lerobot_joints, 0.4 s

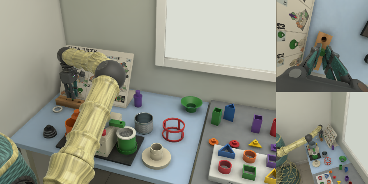R joints 107 -1 65 63 -63 -77 -33, 860 191 81, 0 0 -100, -100 0 0, 15. Torso joints 504. Base. Camera -293 -594 926, 80 28 -53, 32 -95 -1
{"j1.pos": 107.0, "j2.pos": -0.6, "j3.pos": 64.8, "j4.pos": 63.0, "j5.pos": -63.0, "j6.pos": -76.6, "j7.pos": -33.2, "grip.pos": 14, "t1.pos": 503.6, "forward.pos": 0.0, "left.pos": 0.0, "turn_left.pos": 0.0}

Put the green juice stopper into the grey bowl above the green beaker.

{"j1.pos": 112.9, "j2.pos": 9.0, "j3.pos": 65.5, "j4.pos": 77.3, "j5.pos": -62.8, "j6.pos": -76.6, "j7.pos": -29.7, "grip.pos": 0, "t1.pos": 503.9, "forward.pos": 0.0, "left.pos": 0.0, "turn_left.pos": 0.0}
